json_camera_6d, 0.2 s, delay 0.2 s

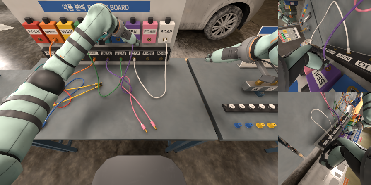R 300 -131 403, 41 -21 89, -91 -9 40, 0, tips 15 32 90, 15 48 92, 6 37 62. L -38 -263 539, 6 -28 96, -92 -38 -5, 4, tips 17 -39 101, 15 -56 94, 3 -54 107. Base. Head 0 45. Camera 1328, 0 -58 -81
{"right": {"position": [0.300, -0.131, 0.403], "rotation": [0.006, 0.973, 0.231, -0.911, -0.090, 0.403], "gripper": 0.000, "thumb": [0.015, 0.032, 0.090], "index": [0.015, 0.048, 0.092], "middle": [0.006, 0.037, 0.062]}, "left": {"position": [-0.038, -0.263, 0.539], "rotation": [-0.378, 0.882, 0.282, -0.924, -0.379, -0.053], "gripper": 0.004, "thumb": [0.017, -0.039, 0.101], "index": [0.015, -0.056, 0.094], "middle": [0.003, -0.054, 0.107]}, "base": [0.000, 0.000, 0.000], "head": [0.000, 0.785]}

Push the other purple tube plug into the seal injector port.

{"right": {"position": [0.300, -0.131, 0.404], "rotation": [0.005, 0.973, 0.230, -0.911, -0.090, 0.402], "gripper": 0.000, "thumb": [0.015, 0.031, 0.091], "index": [0.016, 0.047, 0.091], "middle": [0.006, 0.037, 0.062]}, "left": {"position": [-0.039, -0.272, 0.547], "rotation": [-0.376, 0.883, 0.281, -0.925, -0.377, -0.054], "gripper": 0.000, "thumb": [0.017, -0.066, 0.082], "index": [0.016, -0.046, 0.091], "middle": [0.004, -0.041, 0.102]}, "base": [0.000, 0.000, 0.000], "head": [0.000, 0.785]}
